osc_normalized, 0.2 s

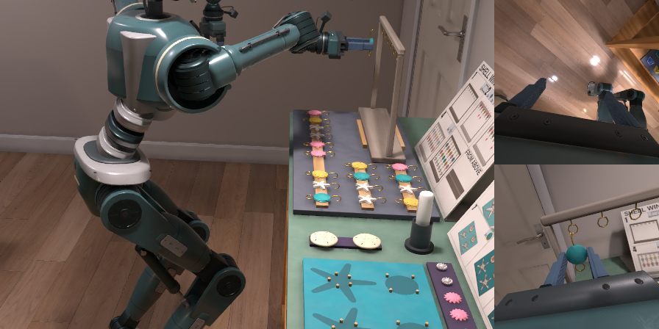R 671 -26 249, 89 -45 -1, -45 -89 -1, 38. L 362 431 130, 0 0 -100, 0 -100 0, 110. Base. Camera -469 -1621 722, 39 82 -41, 91 -42 2

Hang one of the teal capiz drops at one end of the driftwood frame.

[0.043, -0.028, 0.012, 0.000, 0.000, 0.000, 0.42, 0.000, 0.000, 0.000, 0.000, 0.000, 0.000, -1.00, 0.000, 0.000, 0.000]
